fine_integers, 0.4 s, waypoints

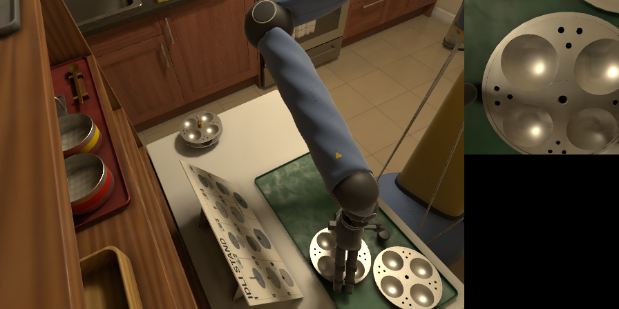R 657 -71 28, -1 -1 -100, 75 66 -1, 152, tips 0 -81 177, 15 121 161, -15 121 160. Camera 1028 28 912, -33 -52 -79, -76 64 -11
65723,-7145,2751,-12962,-28574,131,15230,0,-8092,17695,1517,12053,16077,-1517,12071,16010

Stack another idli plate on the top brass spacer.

65991,-6842,2093,-12980,-28602,82,15230,0,-8079,17701,1517,12378,15755,-1517,12035,16021
